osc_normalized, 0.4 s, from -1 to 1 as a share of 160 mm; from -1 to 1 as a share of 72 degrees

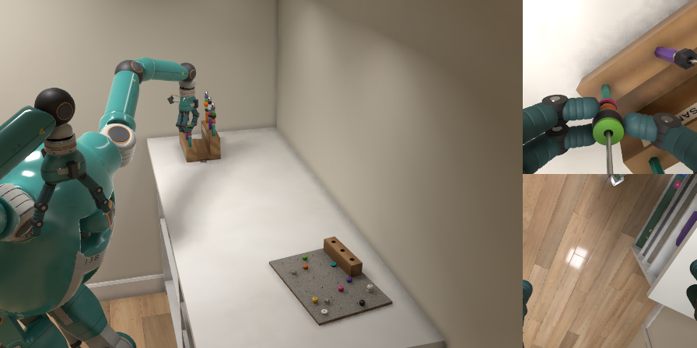R 278 -284 1166, -1 0 -100, 47 88 0, 126, tips 0 -75 146, 12 74 147, -12 74 147. L 59 810 921, -2 4 -100, 12 99 4, 16, tips 0 18 129, 12 -15 130, -12 -16 130. Base. Camera 961 -1198 1772, -26 86 -43, 96 29 0

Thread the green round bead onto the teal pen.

[0.000, 0.000, 0.000, 0.000, 0.000, 0.000, -1.00, 0.000, 0.000, 0.000, 0.000, 0.000, 0.000, 0.000, 0.000, 0.000, 0.000, 0.000, 0.000, 0.000, 0.000, 0.000, 0.58, 0.000, 0.023, 0.001, 0.000, -0.027, 0.000, 0.000, -0.021, 0.000, 0.000, 0.000, 0.000]
